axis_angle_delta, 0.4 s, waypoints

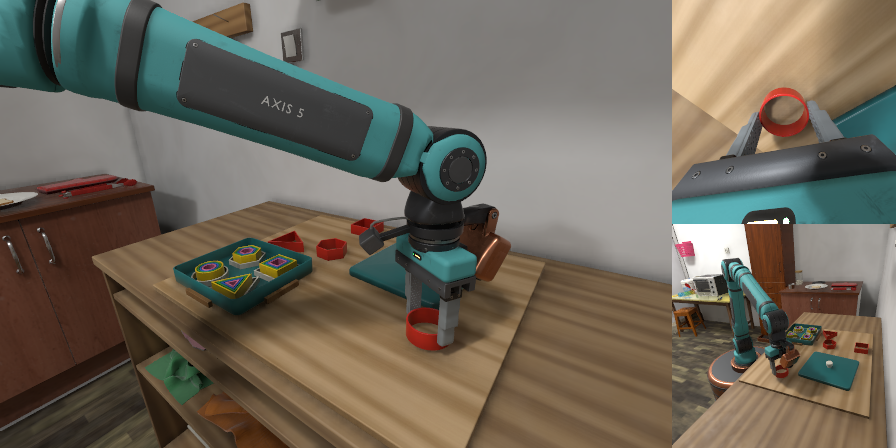R 666 -347 45, 0 0 -100, 39 92 0, 63. Base. Camera 304 -543 340, 65 68 -34, 71 -70 -5

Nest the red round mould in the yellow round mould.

position: -2.4 7.7 4.6; gripper: 5.9
base: 0.0 0.0 0.0
